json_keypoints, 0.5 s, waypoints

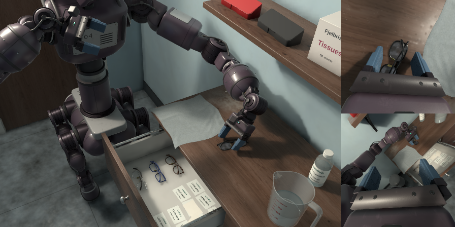R 469 -61 1255, 43 82 -38, 80 -54 -27, 94. L 782 302 871, 5 -60 -80, -100 -9 0, 69. Camera 1466 -337 1826, -65 36 -67, 48 88 1
{"right": {"points": [417.4, -159.0, 1300.9, 423.1, -29.9, 1270.2, 514.0, -91.5, 1239.4]}, "left": {"points": [776.4, 374.8, 966.6, 738.3, 298.5, 871.4, 826.5, 306.2, 871.0]}}

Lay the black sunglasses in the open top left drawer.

{"right": {"points": [418.0, -159.0, 1300.8, 423.7, -29.9, 1270.1, 514.5, -91.5, 1239.3]}, "left": {"points": [798.7, 388.8, 977.0, 745.7, 327.2, 877.9, 834.8, 316.8, 877.3]}}
